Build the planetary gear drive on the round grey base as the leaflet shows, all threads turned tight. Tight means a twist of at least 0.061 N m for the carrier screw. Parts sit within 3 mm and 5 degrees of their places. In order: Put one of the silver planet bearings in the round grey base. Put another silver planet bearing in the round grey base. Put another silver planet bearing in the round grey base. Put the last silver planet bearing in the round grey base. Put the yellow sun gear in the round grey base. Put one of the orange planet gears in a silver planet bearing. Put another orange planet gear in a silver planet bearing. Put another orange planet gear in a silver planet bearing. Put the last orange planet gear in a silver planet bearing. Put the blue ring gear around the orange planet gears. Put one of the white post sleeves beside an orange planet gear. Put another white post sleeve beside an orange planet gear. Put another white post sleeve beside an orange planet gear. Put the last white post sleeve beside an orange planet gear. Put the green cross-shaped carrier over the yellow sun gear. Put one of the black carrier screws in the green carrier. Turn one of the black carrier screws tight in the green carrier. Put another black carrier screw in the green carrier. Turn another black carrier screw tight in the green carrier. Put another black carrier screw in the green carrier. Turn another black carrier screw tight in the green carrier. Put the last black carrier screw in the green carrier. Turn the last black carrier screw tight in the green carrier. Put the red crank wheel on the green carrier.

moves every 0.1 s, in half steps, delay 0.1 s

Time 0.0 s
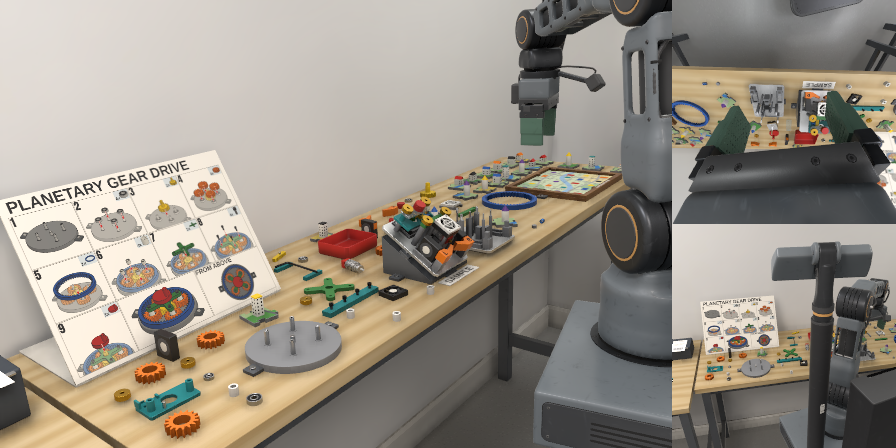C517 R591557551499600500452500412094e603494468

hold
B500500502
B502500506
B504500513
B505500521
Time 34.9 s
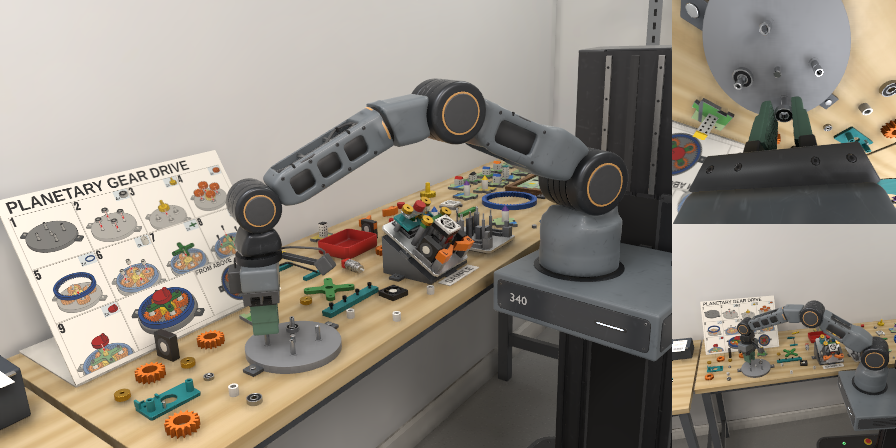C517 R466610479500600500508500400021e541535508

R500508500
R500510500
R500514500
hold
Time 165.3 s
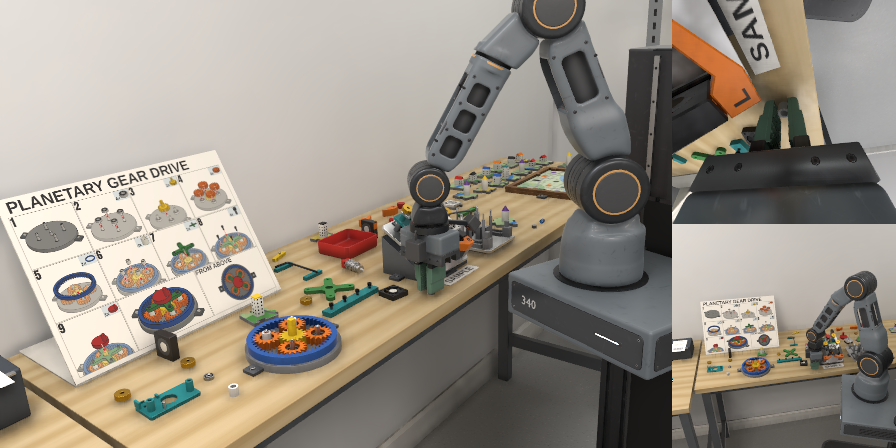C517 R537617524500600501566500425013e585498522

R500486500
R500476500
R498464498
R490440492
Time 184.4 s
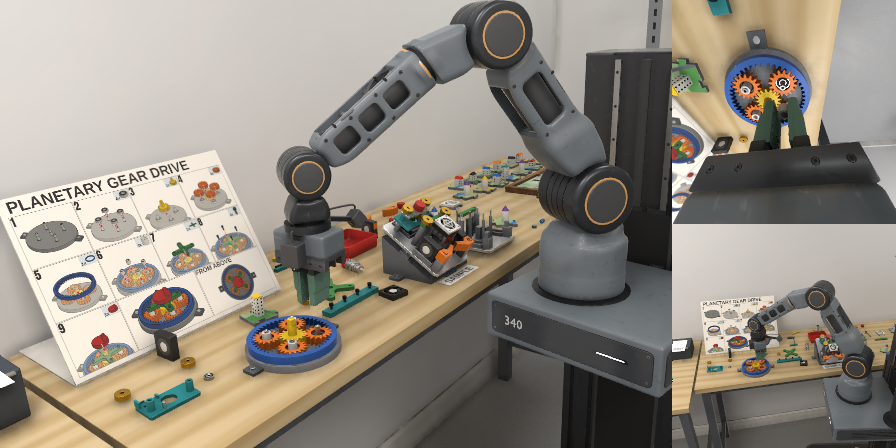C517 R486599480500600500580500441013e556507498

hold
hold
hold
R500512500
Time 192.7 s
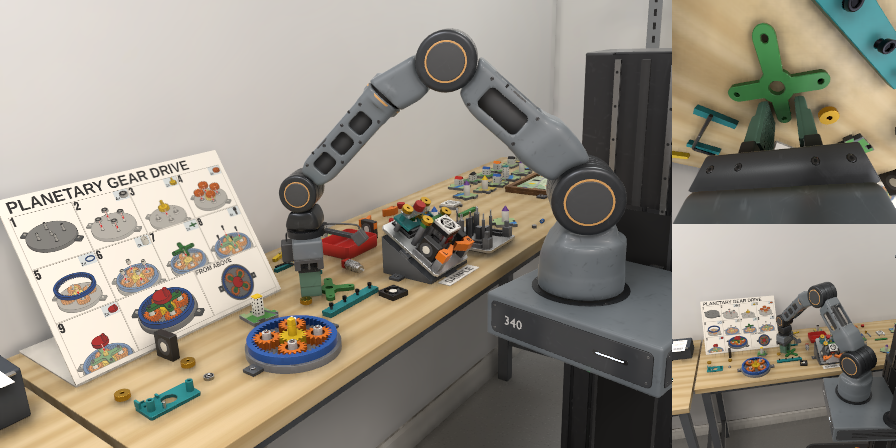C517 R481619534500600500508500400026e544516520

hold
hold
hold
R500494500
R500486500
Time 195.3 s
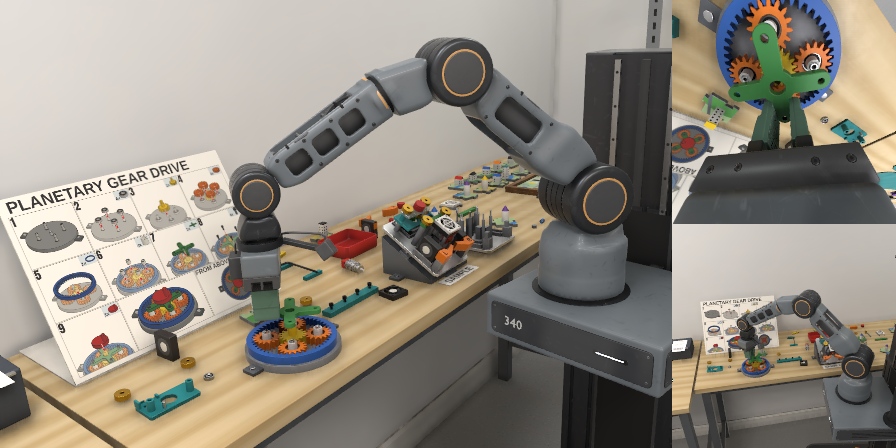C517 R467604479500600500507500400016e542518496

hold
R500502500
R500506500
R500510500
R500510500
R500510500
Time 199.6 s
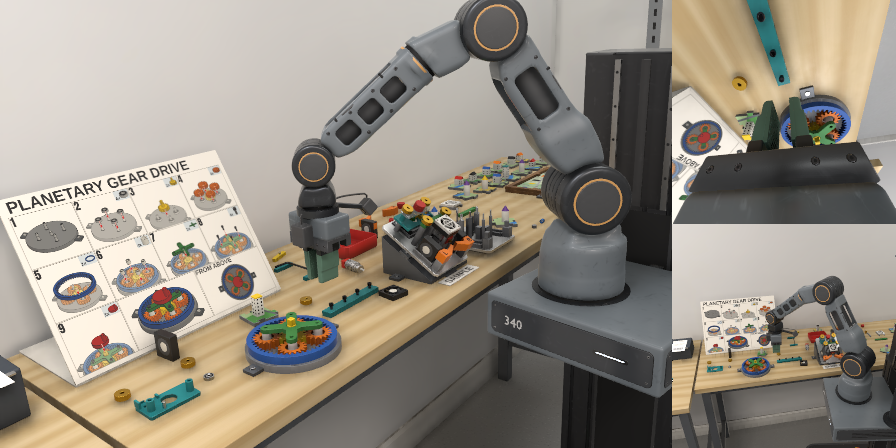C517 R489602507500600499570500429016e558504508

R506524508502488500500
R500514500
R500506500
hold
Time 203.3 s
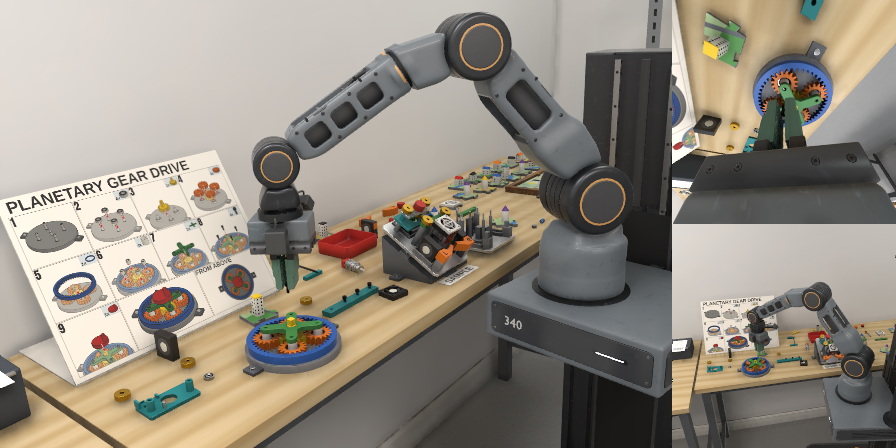C517 R474596488500600500599500489007e549511501

R466530458500466500500
R480536476498476500500
R492530490498488500500
R498516498500494502500
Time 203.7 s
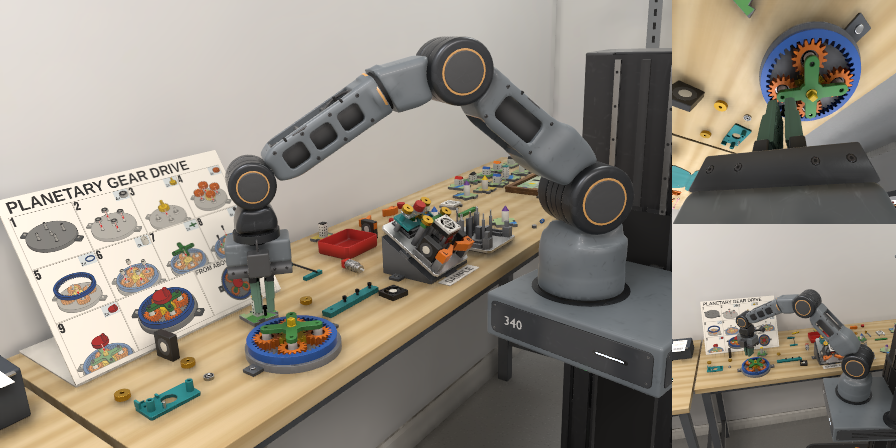C517 R466602479500600500599499513007e542519496

R500506500500498502500
R500500500
hold
hold
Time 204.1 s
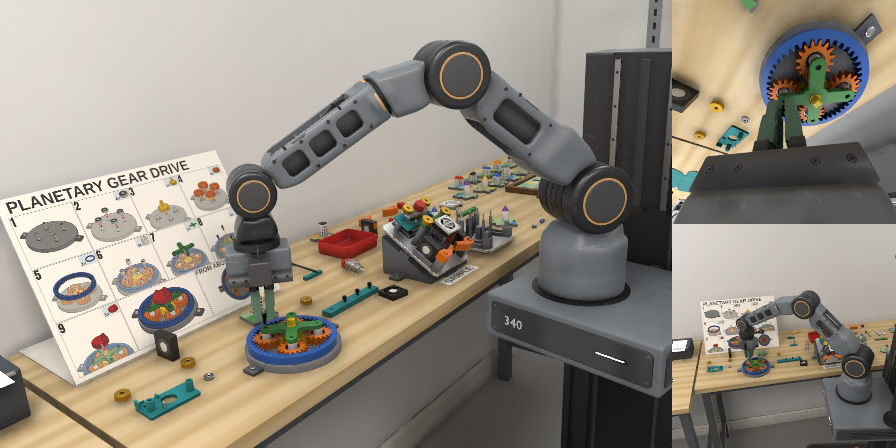C517 R466604479500600500599500515007e541519496

R502504500
R502508502
R500510500
R500510500
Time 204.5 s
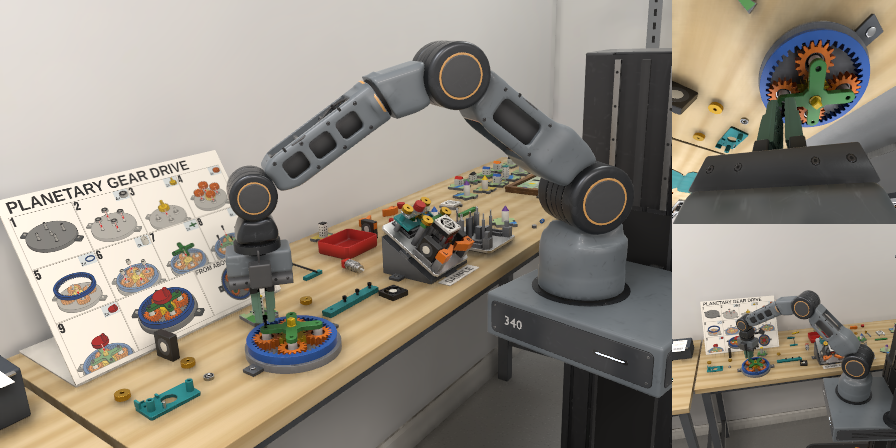C517 R466605479500600500599500515007e541520496

R500510500
R500510500
R500510500
R500510500
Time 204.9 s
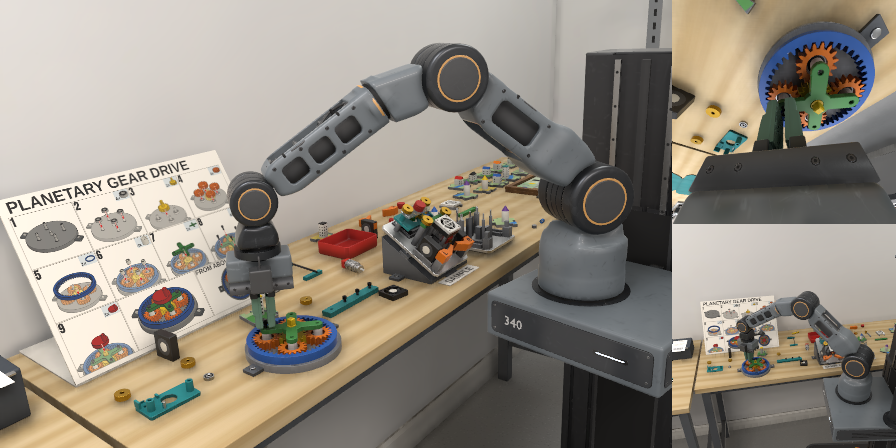C517 R466607479500600500599500515007e540520496

hold
R500500500
hold
hold
hold
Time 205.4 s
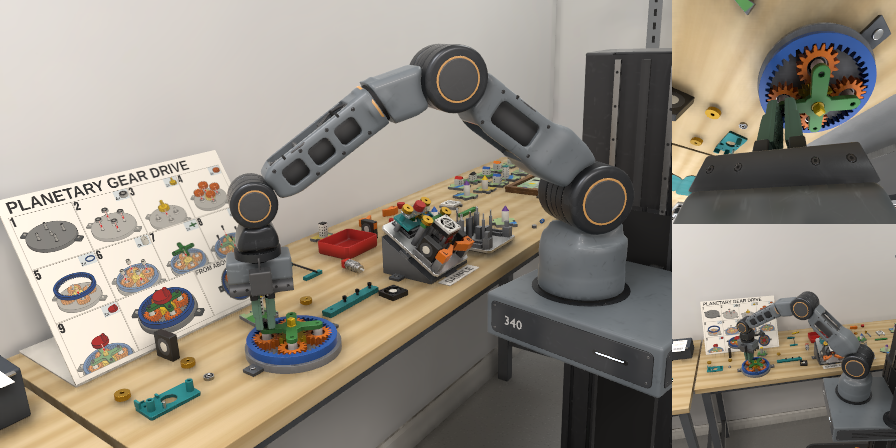C517 R466608479500600500599500515007e540521496

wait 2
R500500500500506500500
R500500498500544500500
R500500498500586500500
R500500498500604500500
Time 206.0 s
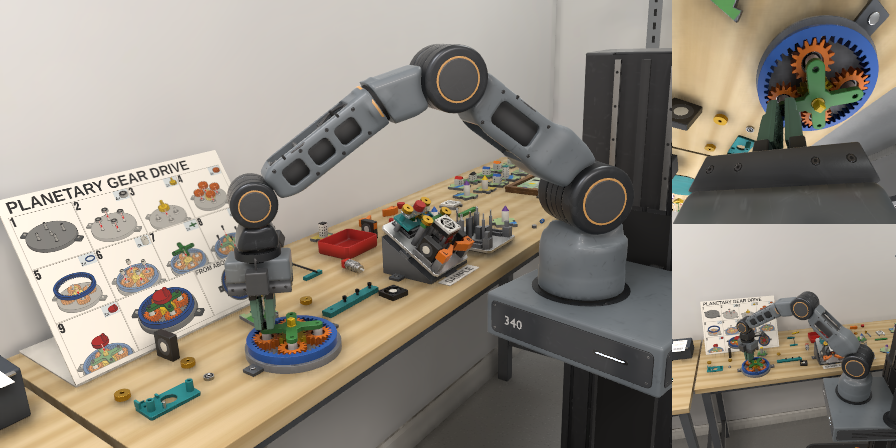C517 R466608479500600500600500492007e540521496

R500500500500606500500
R500500500500606500500
R500500500500606500500
R500500500500606502500
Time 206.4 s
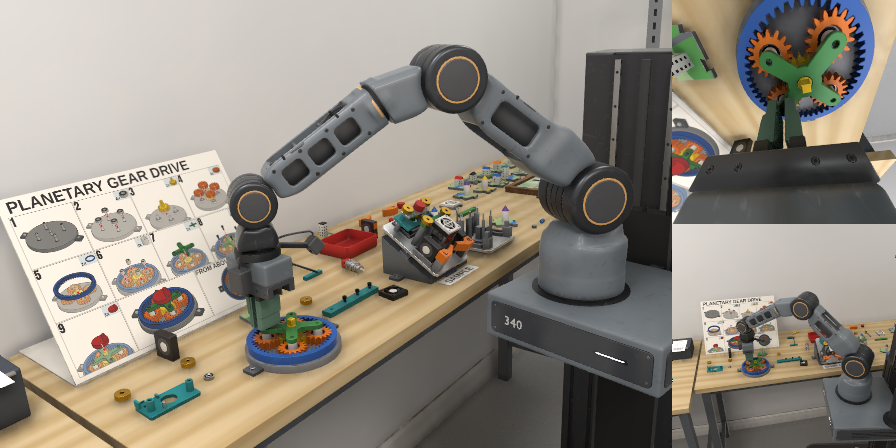C517 R466608479500600500564500423007e540521496

R500500500500608502500
R498500500500608500500
R498500500500606500500
R498500500500606502500
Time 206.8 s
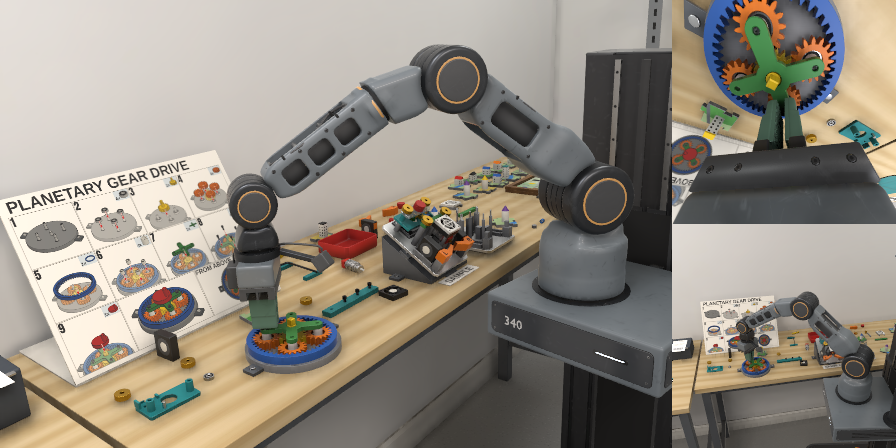C517 R466608479501600500489500401007e540521496

R498500500500606502500
R500500500500606502500
R500500502500608502510
R500500502500608500506
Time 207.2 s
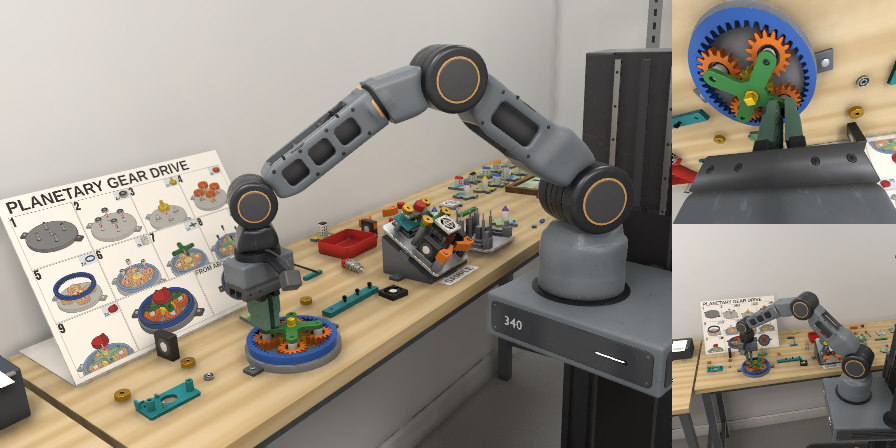C517 R466608478500600500421500439007e540521496

R500500502500600500500
R500500500500562500500
R500500498500522500500
hold
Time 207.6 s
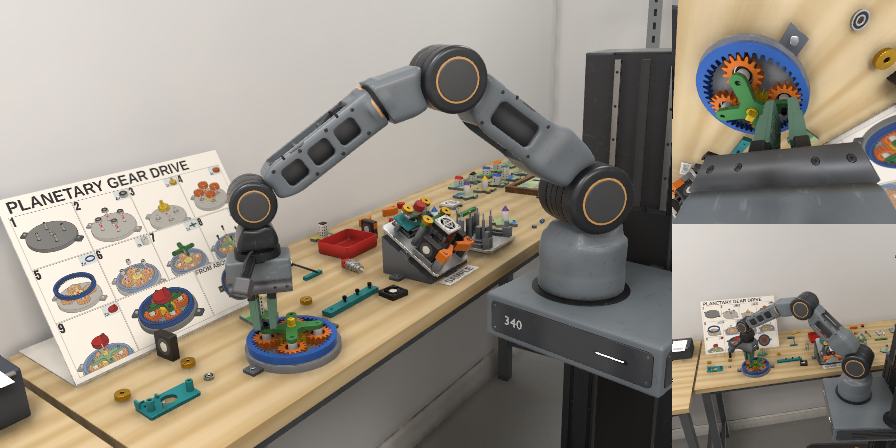C517 R466608479500600500400500493013e540521496

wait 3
R508502502
R516504504
R510502516
R506502528
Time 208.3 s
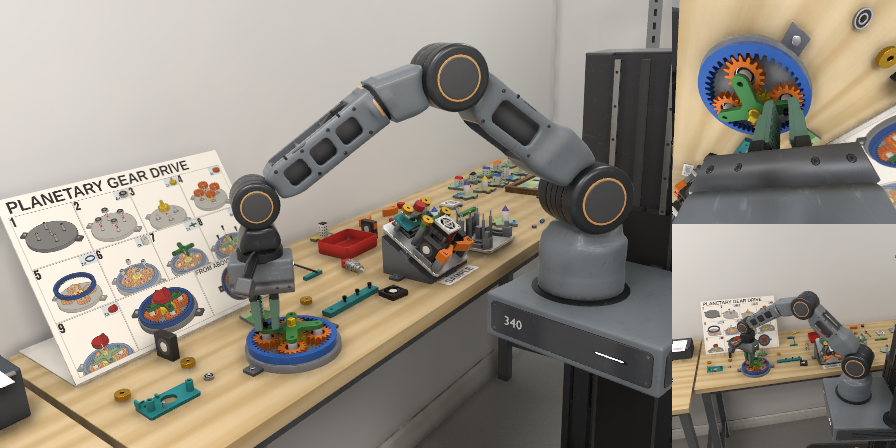C517 R467608479500600500400499493015e540520496

R492502522
R480502506
R482500486
R492500472
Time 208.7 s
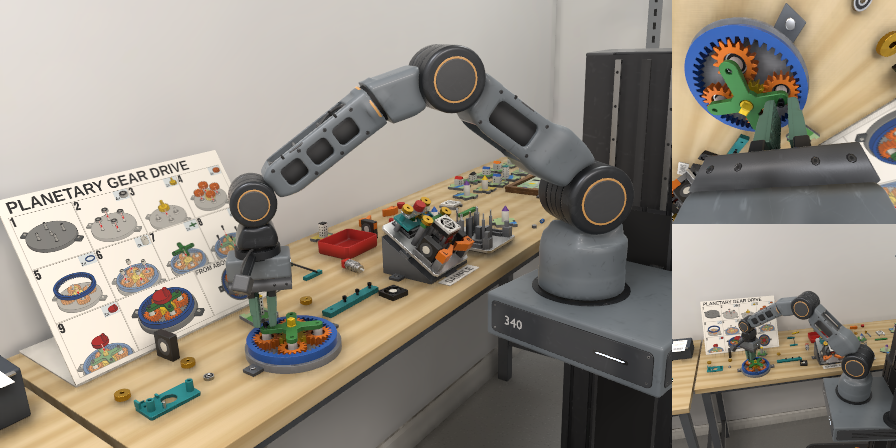C517 R465608482500600500400500493014e539521497

R494500464
R496500464
R510498476
R522498494
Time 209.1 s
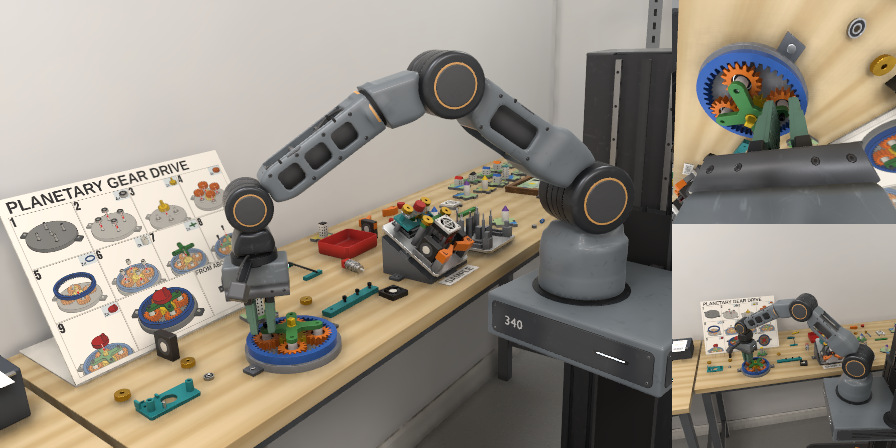C517 R465608476501600500400501493015e538523494

R518500514
R508500528500500500500
R508500538
R504500538
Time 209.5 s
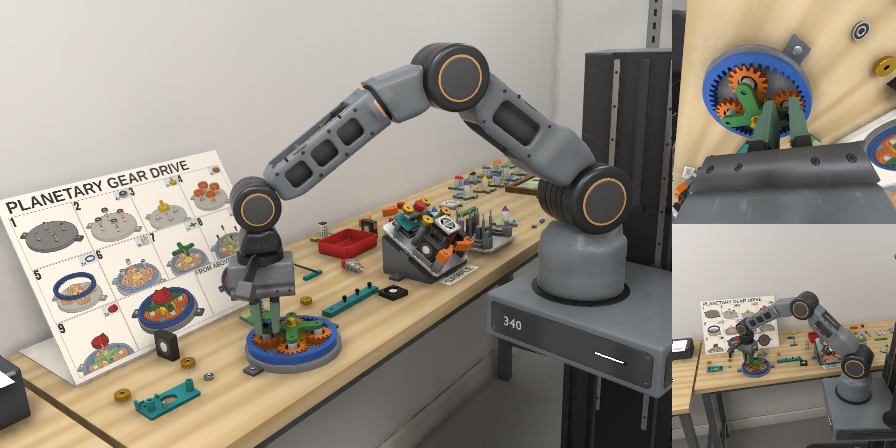C517 R467608477499600500400499492015e541520495

R492500524
R480500506
R480500486
R492502472
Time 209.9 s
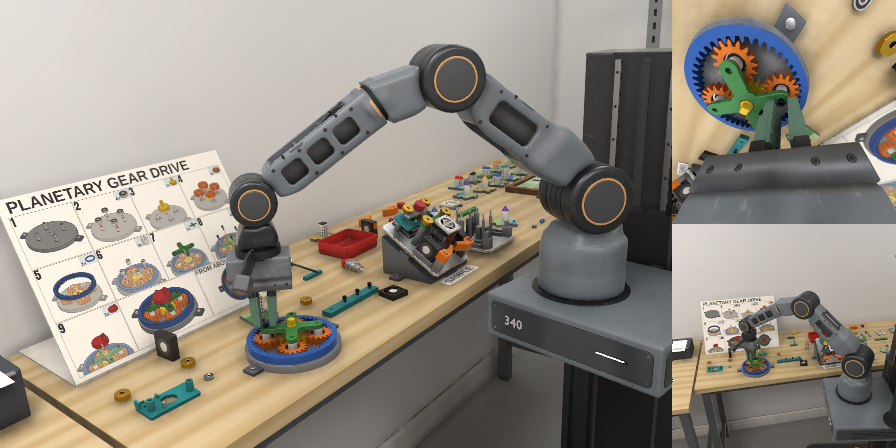C517 R465608482500600500400500493014e539521497

R494500462
R496498464
R510498476
R522498494
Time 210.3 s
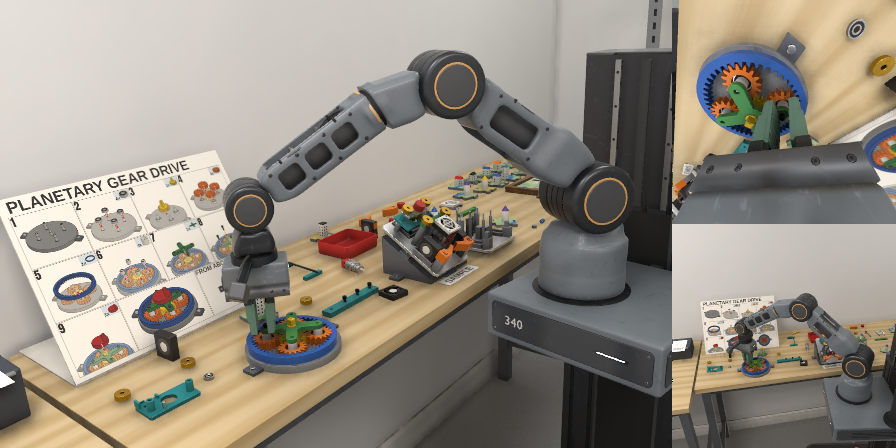C517 R466608476501600500400501493015e538523494

R518500514
R508498530
R508500538
R504500536
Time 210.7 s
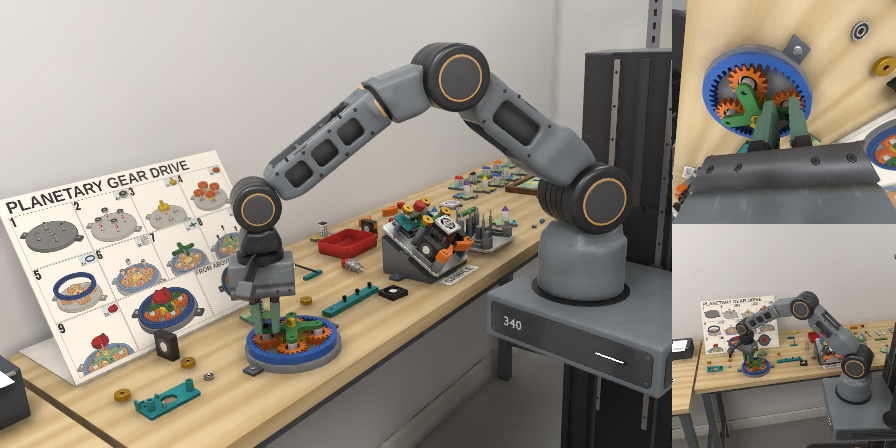C517 R467608477499600500400499492015e541520495

R492502524
R480502508
R480500486
R492500470
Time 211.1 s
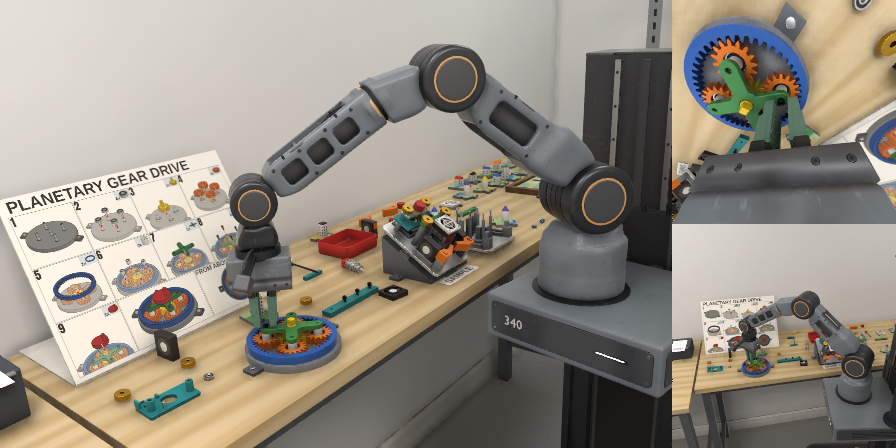C517 R465608482500600500400500493014e539521497

R494498462
R496500464
R510500476
R522498494
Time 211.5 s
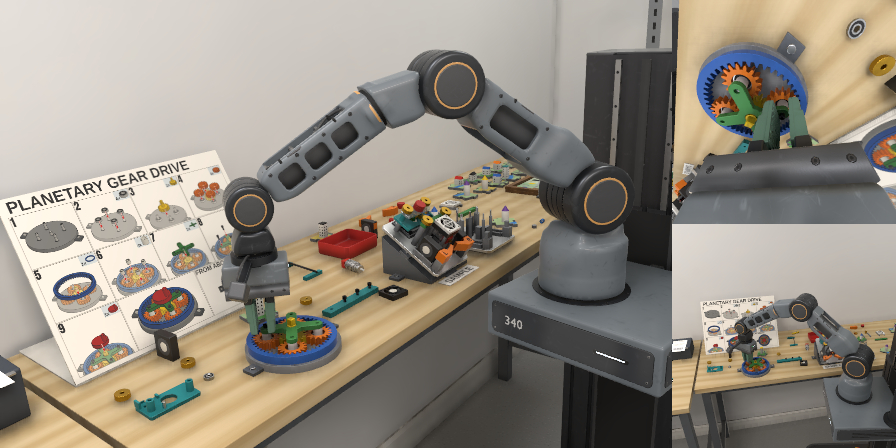C517 R465608476501600500400501493015e538523494

R518498514
R508498530
R508500538
R504500538
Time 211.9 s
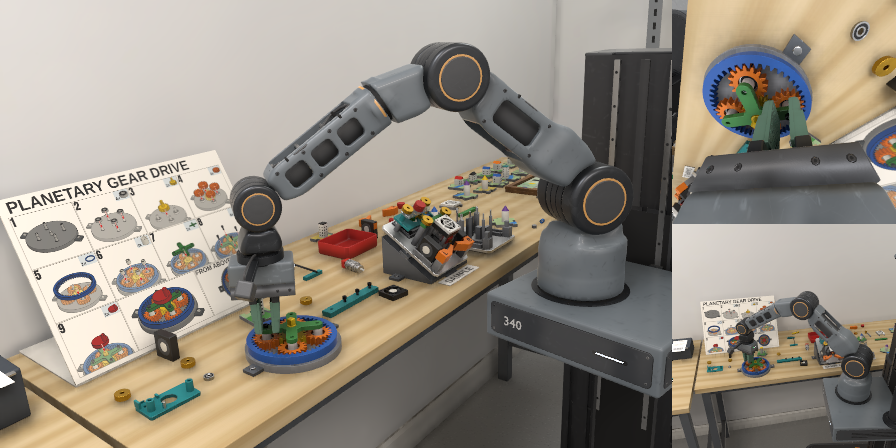C517 R467608477499600500400499492015e541520495

R492502524
R480502506
R480500486
R492500472
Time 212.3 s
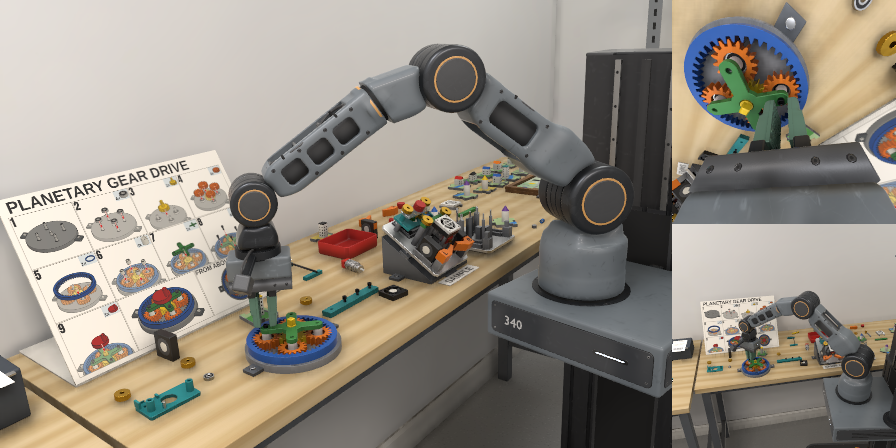C517 R465608482500600500400500493014e539521497

R494500462
R496500464
R510500476
R522500492
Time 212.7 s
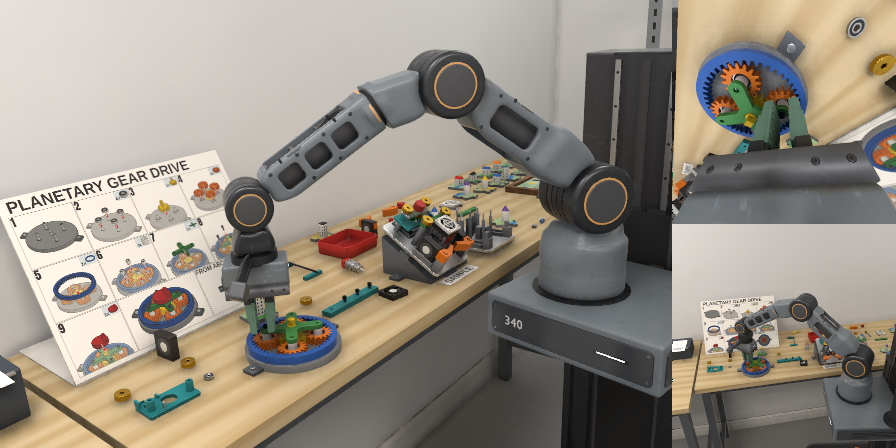C517 R465608477501600501400501492015e538523494

R520500512
R508498528
R506500538
R504500538
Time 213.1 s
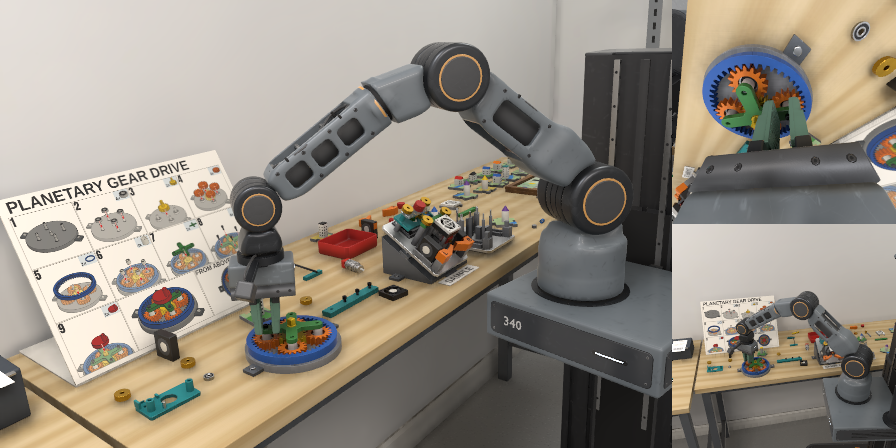C517 R467608477499600500400499492015e541520495

R492500526
R480500508
R480500488
R492502472
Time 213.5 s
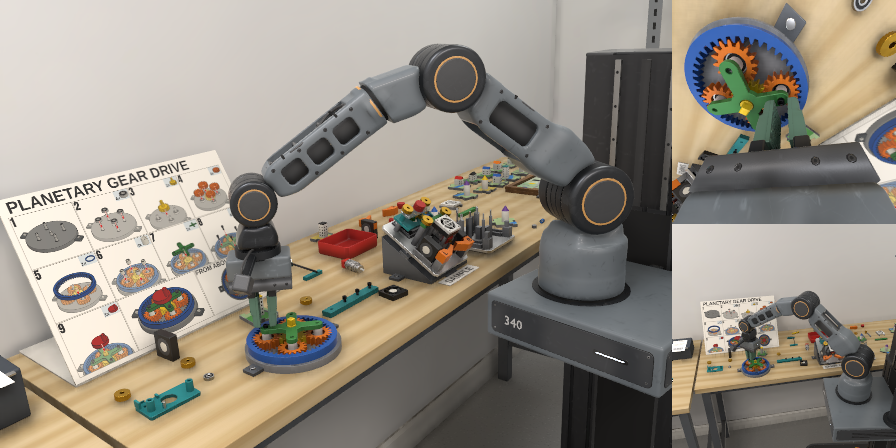C517 R465608482500600500400500493014e539521497

R494500462
R496500462
R510498474
R522498490
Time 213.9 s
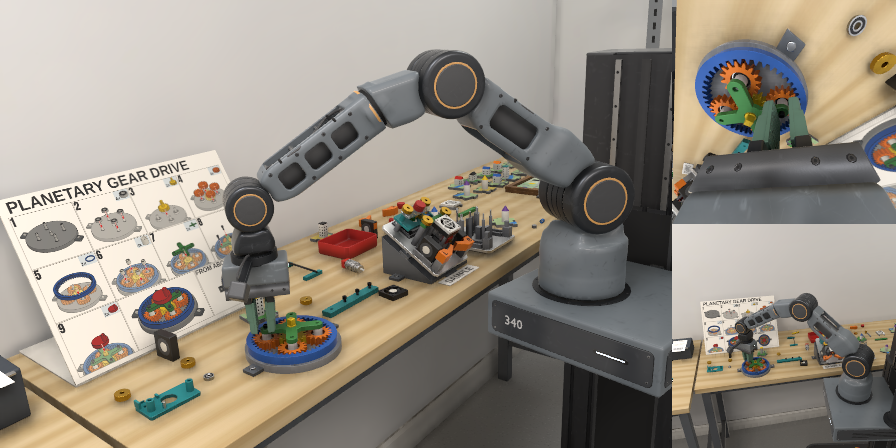C517 R465608477501600501400501493015e538523494

R520500512
R508500526
R500500524
R494500514502498498500
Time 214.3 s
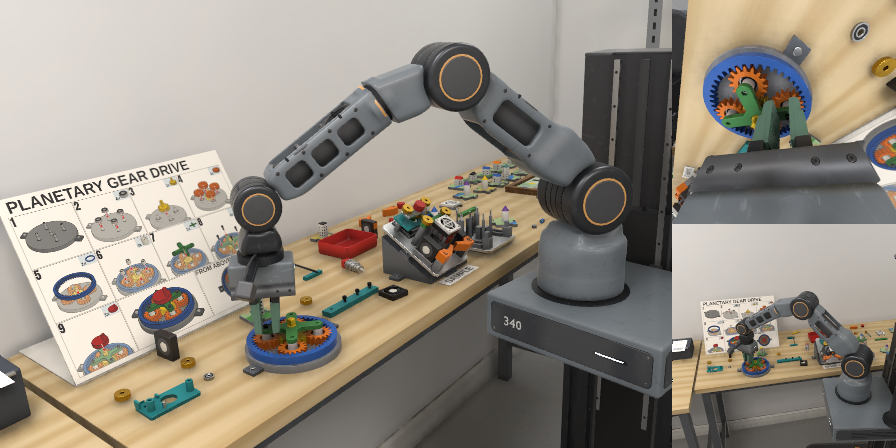C517 R467608477499600500400499492015e541520495

R494500504500478498500
R496502500500456498487
R500500500500446500500
R500500500500448500500
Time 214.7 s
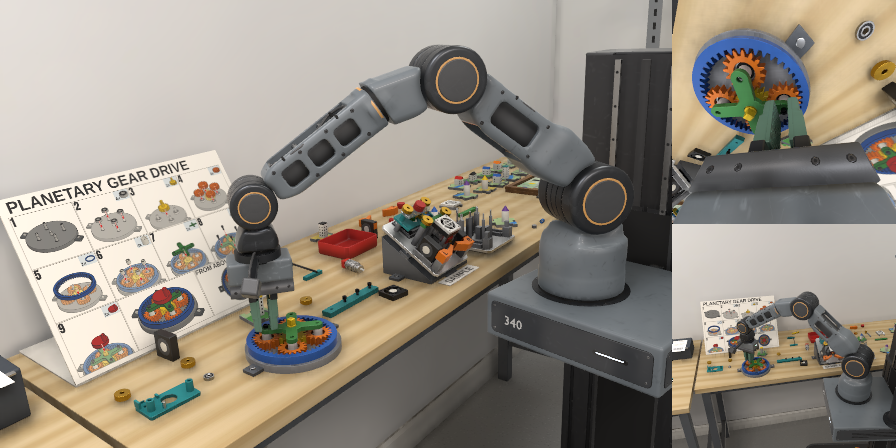C517 R466608479500600500403500476013e539521496

R500500500500468500500
hold
hold
R502500500500546500500
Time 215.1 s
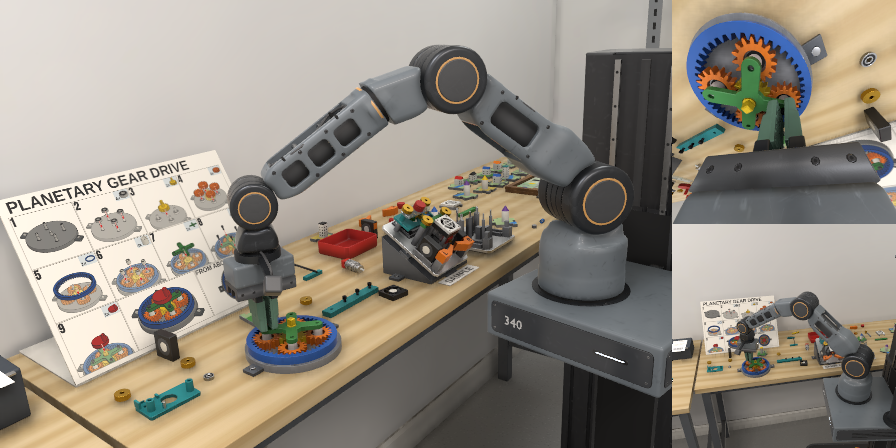C517 R466608479500600500412500453006e540521496

R502500500500590500500
R502500500500606500500
R500500500500604500500
R500500500500486500500
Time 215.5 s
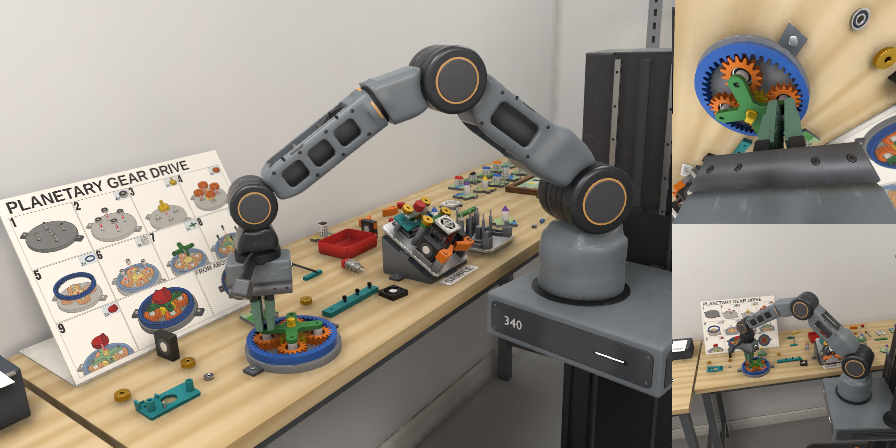C517 R466608479500600500400500503006e540521496

hold
hold
hold
hold
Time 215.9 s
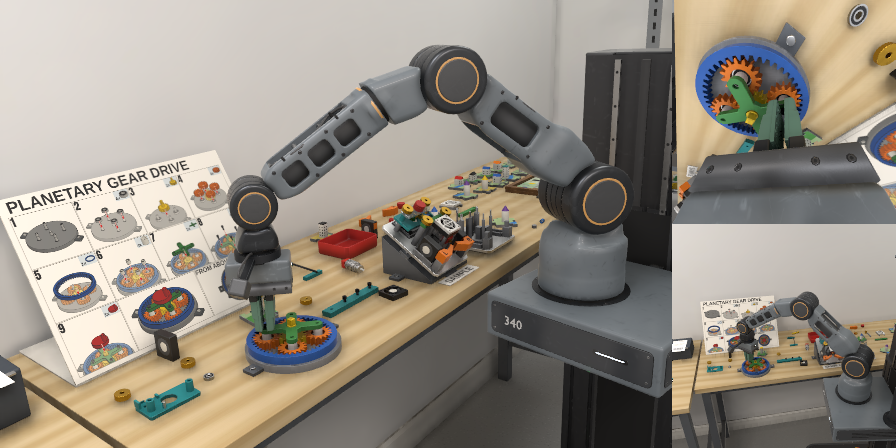C517 R466608479500600500400500496006e539521496

R500500500500546500500
R500500500500586500500
R500500500500564500500
R500500500500524500500
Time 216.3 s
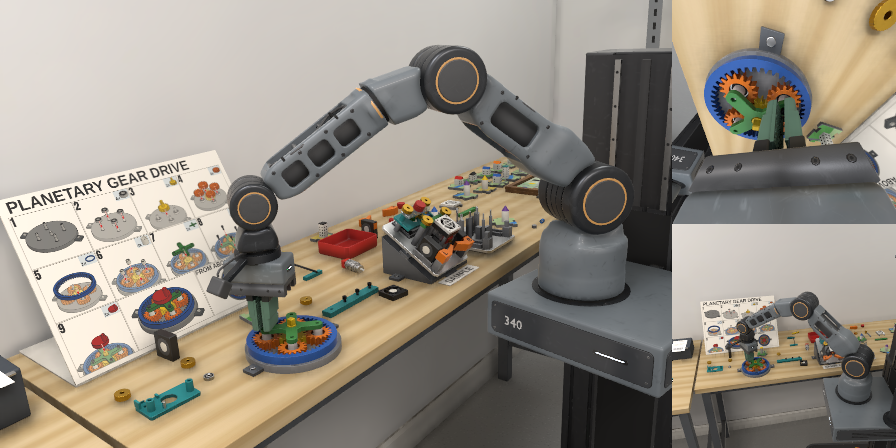C517 R466608479500600500406500533007e539521496

hold
hold
R500500500500522500500
R500500500500540500500
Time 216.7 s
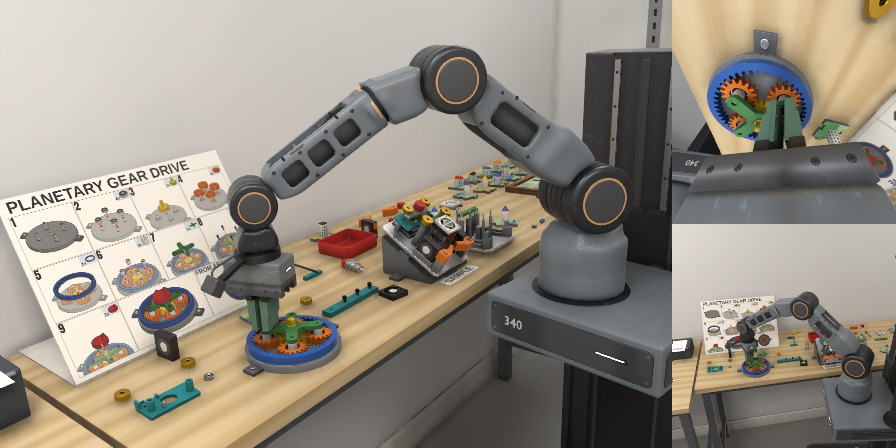C517 R466608479500600500408500539007e539521496

R500500500500530500500
hold
hold
R500500500500524500500
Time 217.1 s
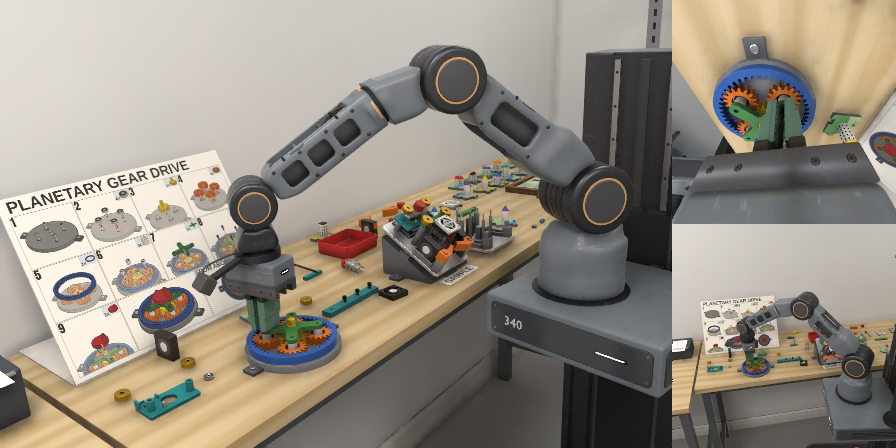C517 R466608479500600500416500555007e539521496

R500500500500542500500
R500500500500530502500
hold
R500500500500502500500
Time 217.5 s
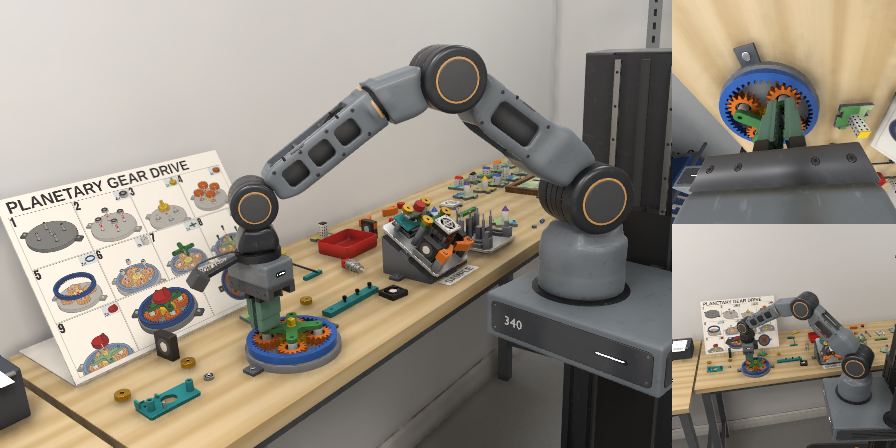C517 R466608479500600500429500570007e540521496

hold
R498500500500504500500
R498500500500522500500
R500500500500538500500
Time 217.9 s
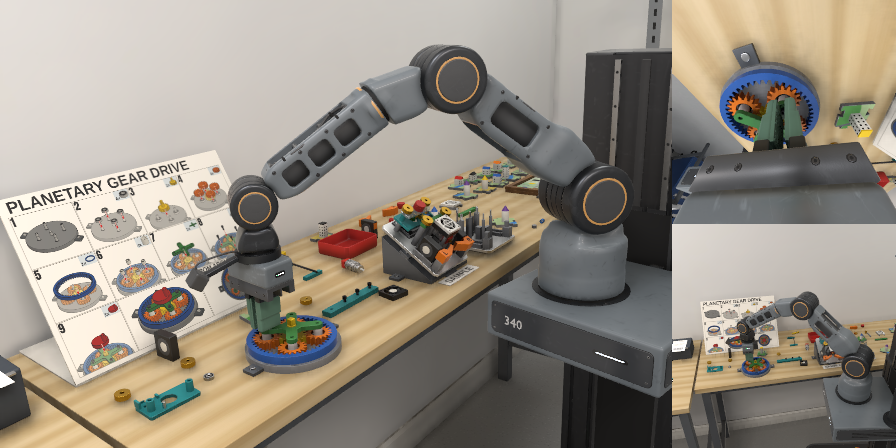C517 R466608479500600500431500573007e540521496

R500500500500528500500
hold
R500500500500502500500
hold
